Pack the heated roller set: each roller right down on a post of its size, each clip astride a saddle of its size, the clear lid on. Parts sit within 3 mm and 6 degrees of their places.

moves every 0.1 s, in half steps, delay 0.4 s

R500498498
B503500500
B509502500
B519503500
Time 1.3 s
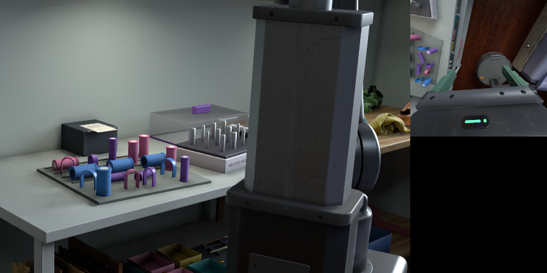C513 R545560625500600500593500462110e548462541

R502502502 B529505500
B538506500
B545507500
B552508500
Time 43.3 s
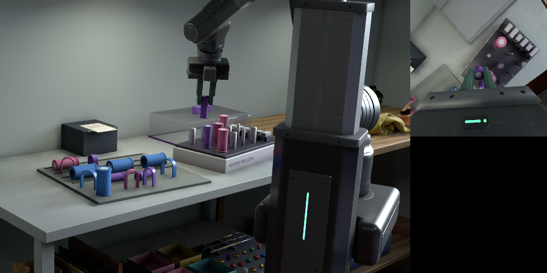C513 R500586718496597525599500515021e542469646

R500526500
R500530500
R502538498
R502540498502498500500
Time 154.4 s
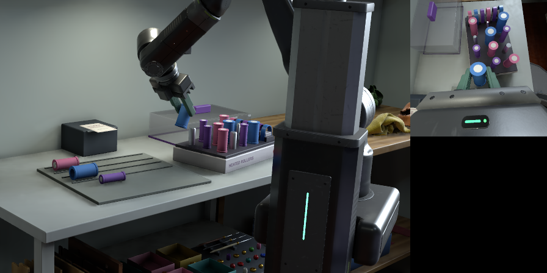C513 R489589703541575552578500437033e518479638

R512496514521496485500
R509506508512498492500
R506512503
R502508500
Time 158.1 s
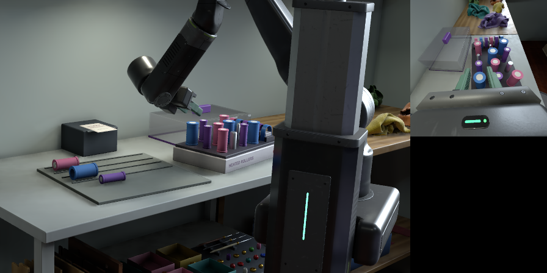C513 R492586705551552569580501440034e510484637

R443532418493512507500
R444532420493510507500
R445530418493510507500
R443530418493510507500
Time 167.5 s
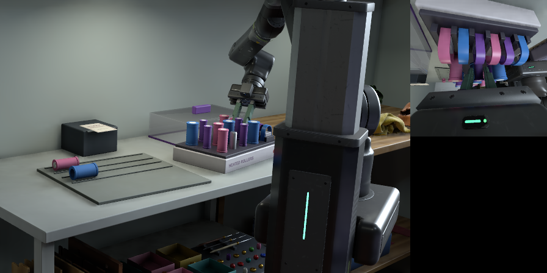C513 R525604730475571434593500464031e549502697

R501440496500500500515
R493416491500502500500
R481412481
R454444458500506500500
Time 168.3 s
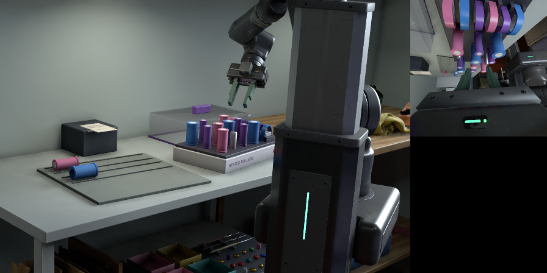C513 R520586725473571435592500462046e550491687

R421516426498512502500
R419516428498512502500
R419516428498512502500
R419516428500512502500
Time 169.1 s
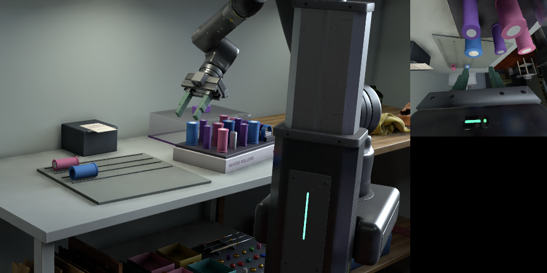C513 R484593694460568439584500445046e535484671

R418516430497512504500
R420516430500512502500
R421518428500512502500
R421518428498512502500
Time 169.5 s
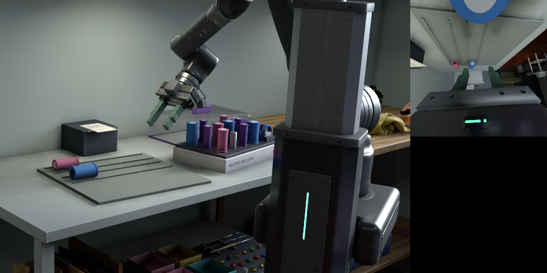C513 R465597678454567442578500437046e527484664

R420516430498514502500
R422516432499514504500
R428520435499512504500
R447524455498508502500
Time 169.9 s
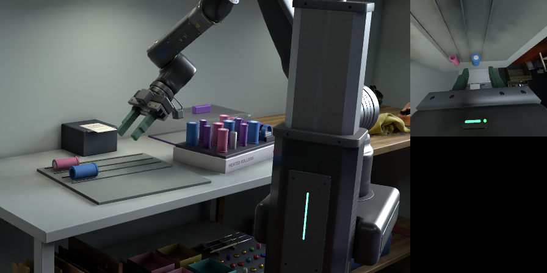C513 R447601662448566446572500431046e518486656

R470526475
R489524490
R500518498
R504510501
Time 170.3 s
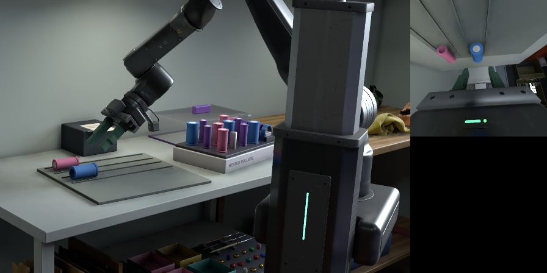C513 R432606649443565450566500425046e509489649

hold
hold
hold
hold
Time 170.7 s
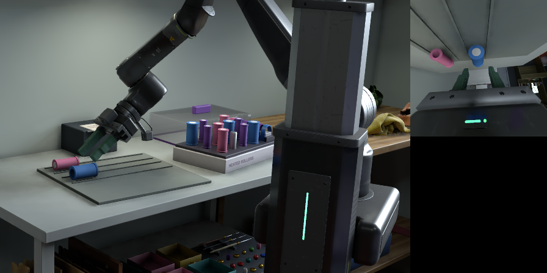C513 R430610647442564450566500425046e507492649

hold
R502498502
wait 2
R502500500
hold
R502502500
R502518500500502500500
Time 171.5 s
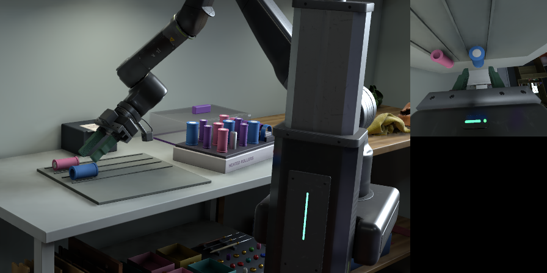C513 R430610648442564450566500425046e507492649

R502538500
R502544500
R502538502
R502522500
hold
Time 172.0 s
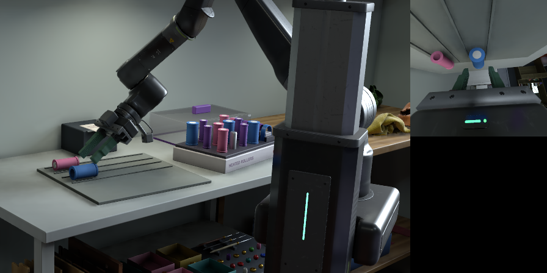C513 R430613648442564450565500424046e504495651

hold
R502498500502500500460
R502498500502500500460
R500498500500500500460
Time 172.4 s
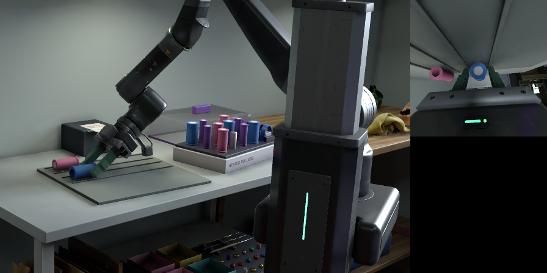C513 R430620648442564450565500424046e502499652

hold
hold
R502498500500500502490
R502498498500500502490
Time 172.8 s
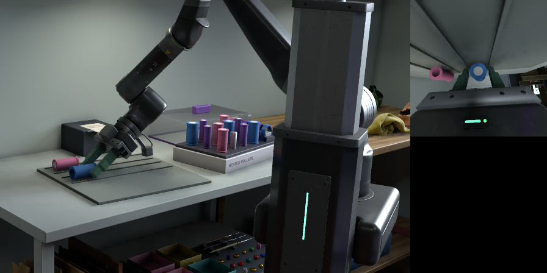C513 R430620648442565451565500424046e502499652

R502500500500500500490
R502500500
hold
hold
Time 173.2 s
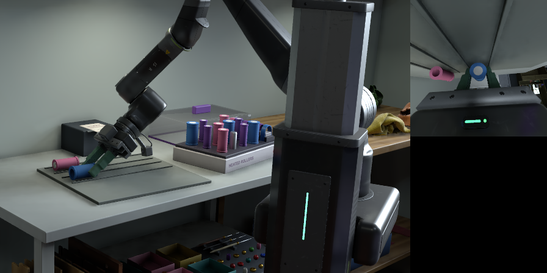C513 R430620648441564450565500424033e502499652

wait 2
R521480510505498493500
R541462521512498486500
R560456532519496481500
R570464540523494473500
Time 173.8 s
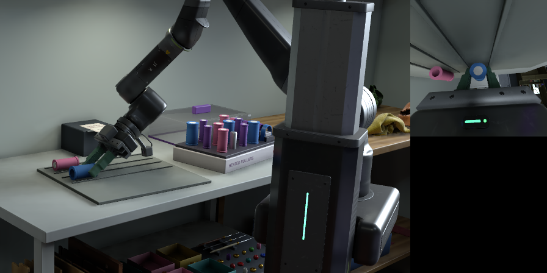C513 R430620648442564450565500424033e502499652

R576468545525494472500
R578468545527494472500
R580468544527494472500
R580468544527494470500
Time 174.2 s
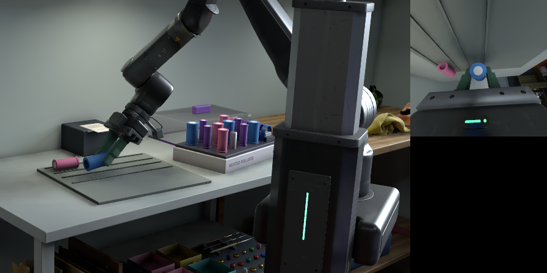C513 R442612654453578458567500426033e511488648

R580468546529494472500
R579468548529494472500
R580466546529496472500
R580466546529494472500
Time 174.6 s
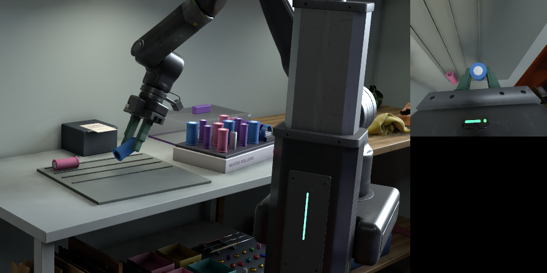C513 R459606664473592473571500429033e520479642

R582466546529494472500
R581466548529494472500
R579464548531494475500
R577462547531494475500
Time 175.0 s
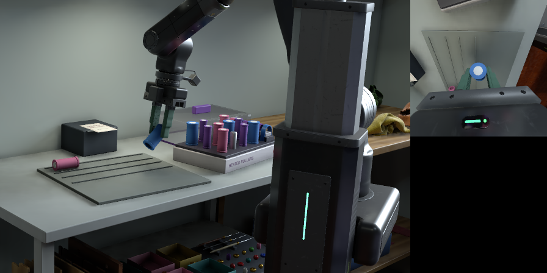C513 R476598675493599493574500432033e529472637

R580462546531494475500
R579462548531494475500
R579462548531496475500
R579462548531496475500
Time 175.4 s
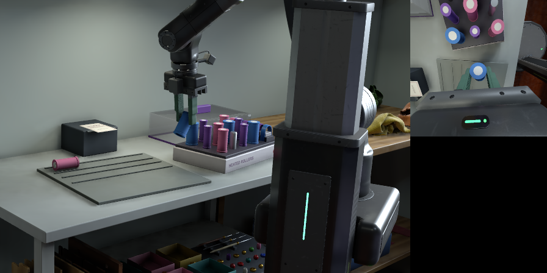C513 R493591685512598515576501436033e536468634

R577470547531494475500
R574484545530494477500
R554508531521496483500
R530528515512498492500
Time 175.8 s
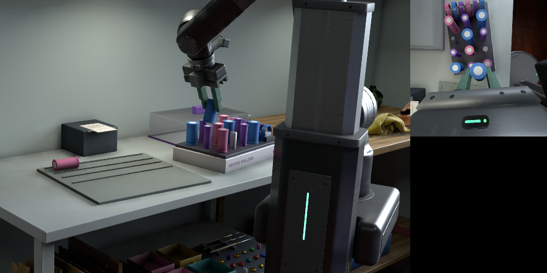C513 R510583696528589537579500439033e543465633

R513530506
R506520501
R504510499
hold
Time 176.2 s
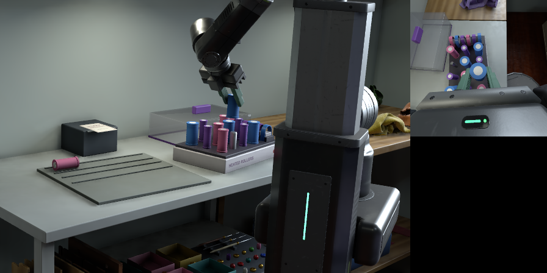C513 R521584703537577551581500441033e541467636

R500500500
hold
hold
hold
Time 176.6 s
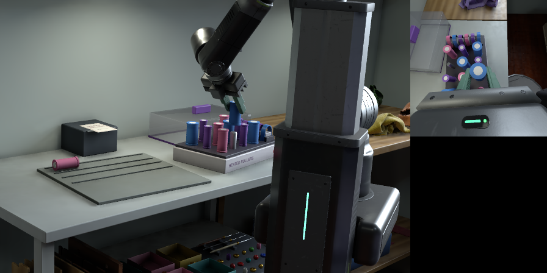C513 R522587703537577551581500441033e539468637

R502510500500498498500
R502520498
R500526500
R500524500
R502526500
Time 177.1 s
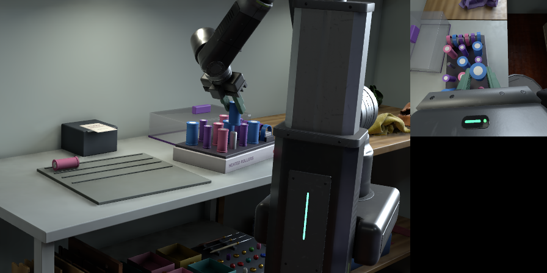C513 R522588703537577552581500441033e538468638

R502530498
R502538498
R502542498
R502536500
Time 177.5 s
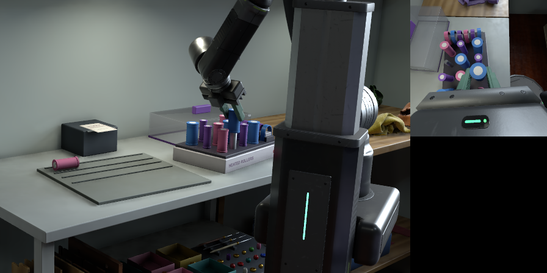C513 R521593703538577552581500442033e534471641

R502528500500500500510
R502516498
hold
hold
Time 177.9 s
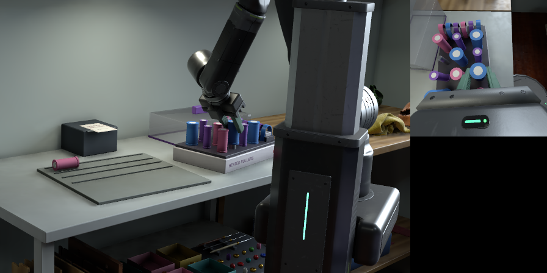C513 R521602703538577552581500442033e528475645

R502500500
hold
hold
hold
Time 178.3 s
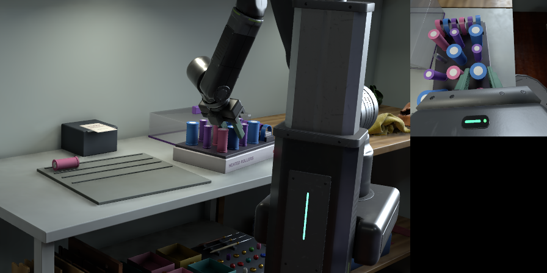C513 R521604703538576552581500442043e526477646

R502472500
R500440500502500502497
R496414497
R487406494503500505500
R460422487509496506500
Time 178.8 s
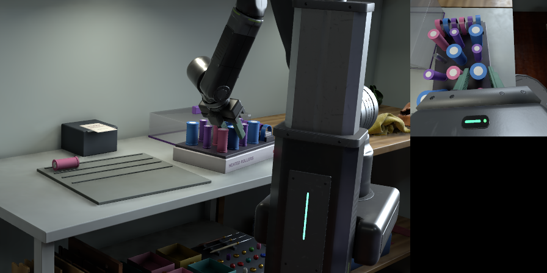C513 R521602703538577552581499442043e528475645

R433450479512494504500
R415484472509496497500
R408510467504498488500
R406522466503498484500
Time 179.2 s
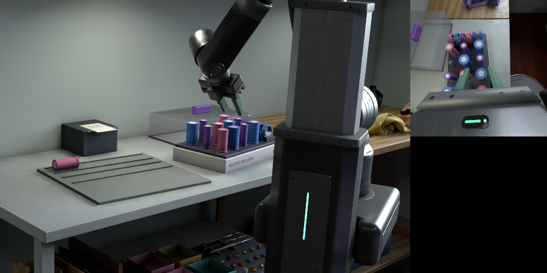C513 R517584701534576555582505443040e540467635

R406524466502500486500
R407524464504502488500
R407524464504504490500
R407524464501506492500
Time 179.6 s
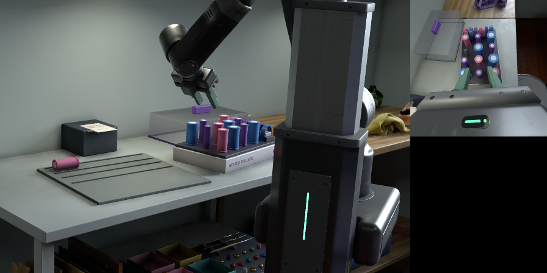C513 R497584694538571559584501445040e526472631

R409524465501508494500
R409524465503508496500
R406526466502508498500
R406526466500510500500
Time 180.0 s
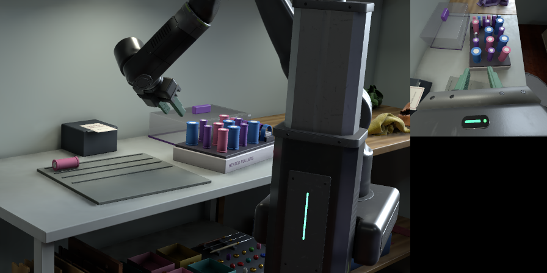C513 R476589686545566559582496442040e508484628

R407526464498512502500
R407526464497512506500
R405526464497512508500
R405526464496512510500
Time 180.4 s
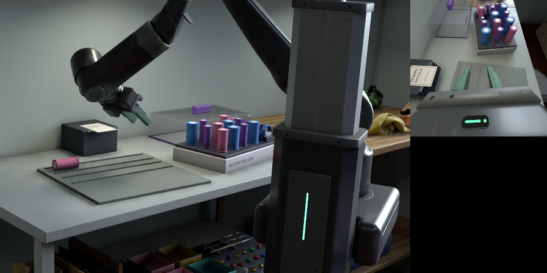C513 R455595678551565557577495437040e493499624

R405528464494510511500
R407530464494510513500
R412532467493510515500
R437532477494506513500
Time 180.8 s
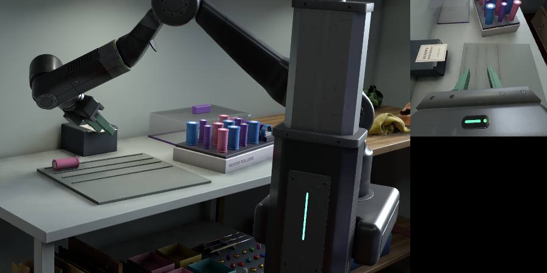C513 R433601670553568550571497429040e481518621

R465528488496504510500
R487522496
R498518500
R502510502
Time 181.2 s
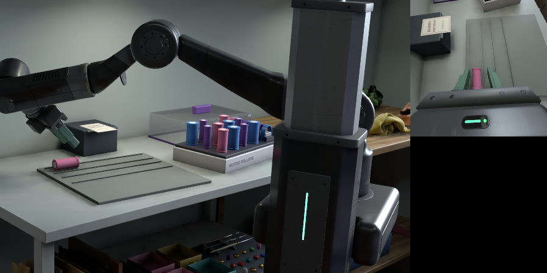C513 R415608662550575543566499425040e473540619

hold
hold
R504498501
hold
